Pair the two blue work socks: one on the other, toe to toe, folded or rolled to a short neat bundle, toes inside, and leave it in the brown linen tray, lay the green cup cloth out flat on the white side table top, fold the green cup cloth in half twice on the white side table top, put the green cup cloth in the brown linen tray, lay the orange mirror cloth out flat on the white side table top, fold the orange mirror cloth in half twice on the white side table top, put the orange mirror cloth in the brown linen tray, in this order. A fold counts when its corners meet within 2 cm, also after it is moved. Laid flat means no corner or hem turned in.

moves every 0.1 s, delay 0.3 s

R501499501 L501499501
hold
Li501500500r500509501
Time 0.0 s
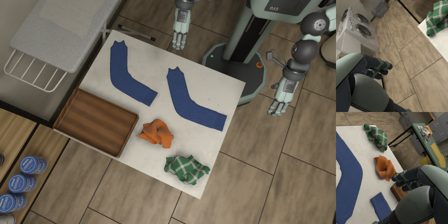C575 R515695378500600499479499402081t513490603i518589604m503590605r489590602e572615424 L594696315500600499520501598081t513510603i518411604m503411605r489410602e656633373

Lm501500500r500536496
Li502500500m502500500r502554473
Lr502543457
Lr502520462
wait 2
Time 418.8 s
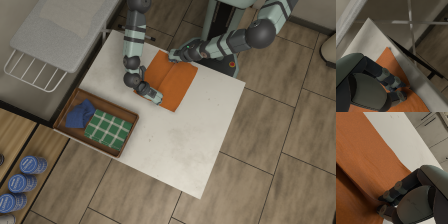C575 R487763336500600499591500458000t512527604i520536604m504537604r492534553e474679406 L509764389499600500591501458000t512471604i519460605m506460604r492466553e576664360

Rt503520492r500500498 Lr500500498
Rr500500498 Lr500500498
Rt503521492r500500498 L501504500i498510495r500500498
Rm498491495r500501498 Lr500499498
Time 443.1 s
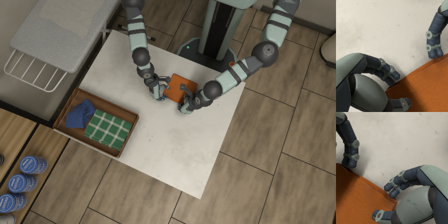C575 R498752342561575527463557426033t513517604i520562605m505562605r492534556e466681412 L518752332485575565537444574033t512483604i520438605m505438605r492467556e591683353

R507498513483498509500 L507498514483501509500e534514497
R507500513482497509500e484511525 L507500514483501509500
R508500513482497508500 L507501514483501509500
R508500514483498508500 L507500514483501509500
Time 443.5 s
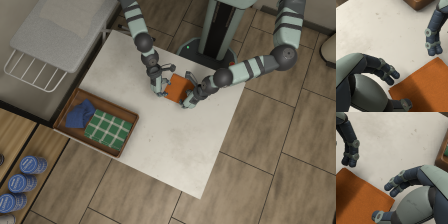C575 R500747346550586511460534415034t513516604i520563605m505563605r492534556e457681423 L520747336478586546543466584034t512484604i520438605m505438605r492467556e607685349

R507500514483498508500 L508500515482501509500
R507500514482498508500 L508501515482501508500
R507502514482498508500 L507501514482501508500
R507502513482498508500 L507501513483500509500
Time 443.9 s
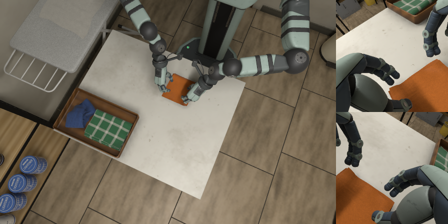C575 R503747350539591490461507408034t513516604i520563605m505563605r492534556e452686433 L522748340467591524547494588034t512484604i520438605m505438605r492467556e619690350

R507501512484498507500 L507501512485500508500
R506500511486499506500e499521520 L506500511486500508500
R506500510486499505500e502525518 L505500510487501508500e507513506
R505501509486499505500e505526514 L505501509488500507500e502519507
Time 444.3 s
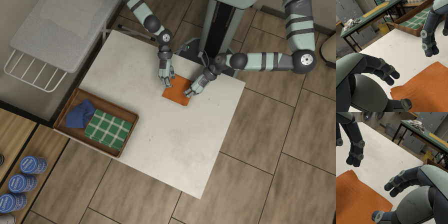C575 R505748355529590468464479409034t513516604i520563605m505563605r492534556e449692443 L525748345457590501546521586034t512484604i520438605m505438605r492467556e627695352

R504501509486499506500 L505500508487500507500e497525509
R505500509486498506500 L505500509486500507500e492529511
R505500510485498506500 L506501510485500508500
R504500508487500505500 L505501508487499507500
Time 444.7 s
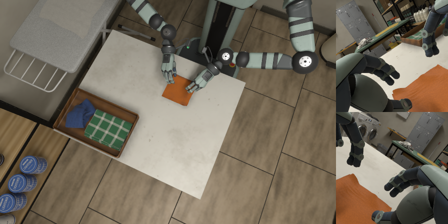C575 R507748359523584451468459414034t513516604i520563605m505563605r492534556e451702449 L527749349448584486544541580034t512484604i520438605m505438605r492467556e629702355

R502500505492501503500
R501499501497500501500 L501498501
hold
hold
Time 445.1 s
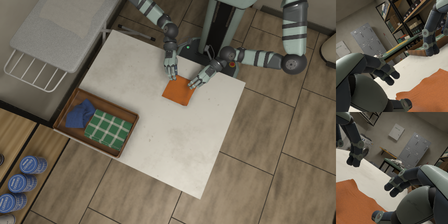C575 R508748362518576437473442423034t513516604i520563605m505563605r492534556e455710451 L529749352441576471540558571034t512484604i520438605m505438605r492467556e625712359

hold
hold
hold
L500499501
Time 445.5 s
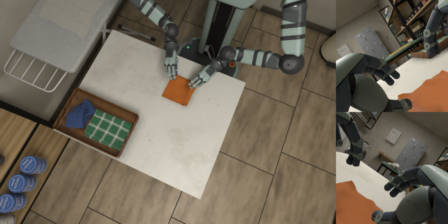C575 R508748362518575436473441423034t513516604i520563605m505563605r492534556e455710451 L529749352441575471539558571034t512484604i520438605m505438605r492467556e625712359

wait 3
R497506494 L498506494
R494512488 L496512488
R494515487 L495515486499501500500
R495514489500501500500 L496514489
R498512494 L498512495
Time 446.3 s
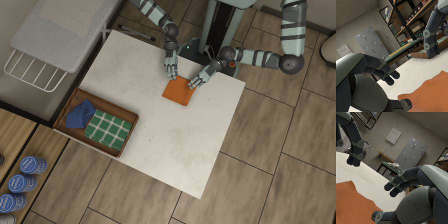C575 R507750360517575436473441424034t513516604i520563605m505563605r492534556e455710450 L528751350441575471539559571034t512484604i520438605m505438605r492467556e625711359

R500512499 L500511499500500501500
R501511501 L501510501
R501509501 L501510501
R500505501
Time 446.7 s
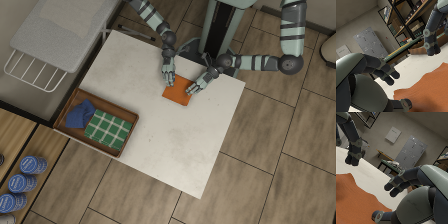C575 R505756356517575436473441424034t513516604i520563605m505563605r492534556e456712447 L526757346441575471540559570034t512484604i520438605m505438605r492467556e624712359

R500502501
hold
hold
R503501505 L503500505
